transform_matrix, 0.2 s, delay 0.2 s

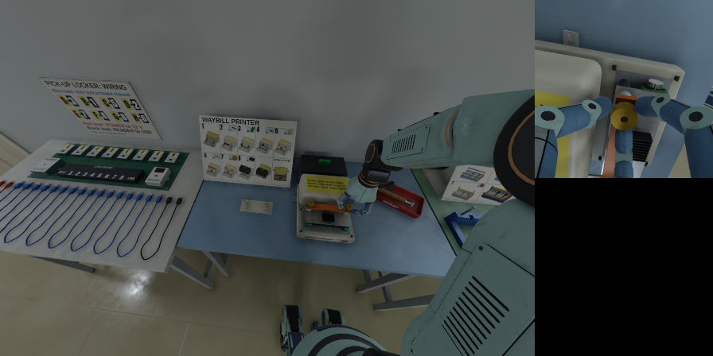R 399 -49 128, -1 0 -100, -94 35 0, 27, tips 0 -22 146, 18 10 146, -19 11 146. Base. Camera 50 217 692, 63 6 -78, 9 -100 0
matrix: -0.354 -0.935 -0.005 0.399 -0.935 0.354 -0.002 -0.049 0.004 0.004 -1.000 0.128; gripper: 0.027; thumb: 0.000 -0.022 0.146; index: 0.018 0.010 0.146; middle: -0.019 0.011 0.146
base: 0.000 0.000 0.000

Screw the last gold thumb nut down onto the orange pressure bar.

matrix: -0.384 -0.923 -0.005 0.399 -0.923 0.384 -0.002 -0.049 0.004 0.004 -1.000 0.129; gripper: 0.019; thumb: 0.000 -0.018 0.146; index: 0.014 0.008 0.146; middle: -0.015 0.009 0.146
